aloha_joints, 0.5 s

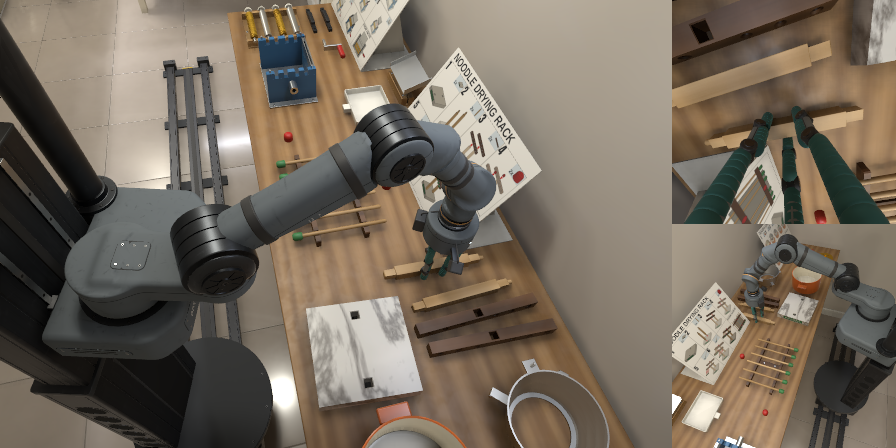R joints -1 -24 60 80 -12 46 -122, 616 188 17, -1 0 -100, -71 -70 0, 35. Torso joints 802. Base. Camera 384 -323 900, 1 58 -82, 100 4 3
[-0.017, -0.416, 1.054, 1.403, -0.201, 0.800, -2.127, 0.28, 0.802, 0.000, 0.000, 0.000]

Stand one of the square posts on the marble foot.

[-0.020, -0.473, 0.845, 1.610, -0.346, 0.755, -1.856, 0.21, 0.802, 0.000, 0.000, 0.000]
